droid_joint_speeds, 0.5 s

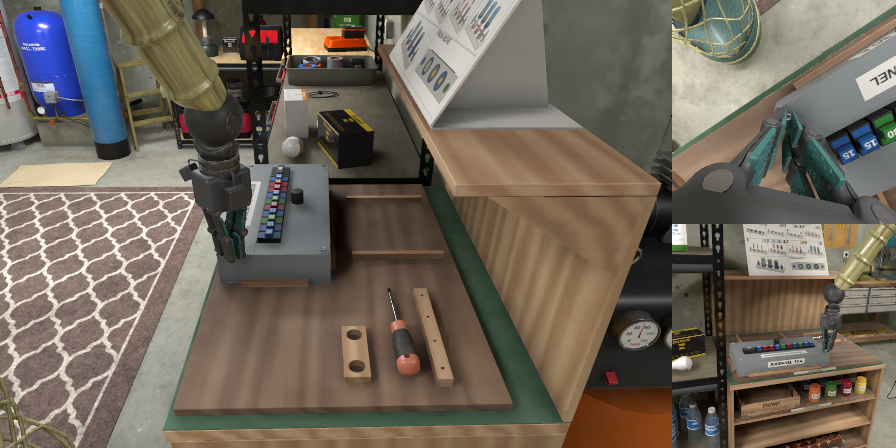R joints 146 6 16 120 -27 -31 108, 622 -123 96, 0 0 -100, 96 28 0, 7. Torso joints 644. Camera 472 -842 558, 38 77 -50, 90 -44 1

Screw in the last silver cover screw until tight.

[0.12, -0.39, -0.23, 0.08, 0.96, 0.14, 1.33, 1.00, -0.001]
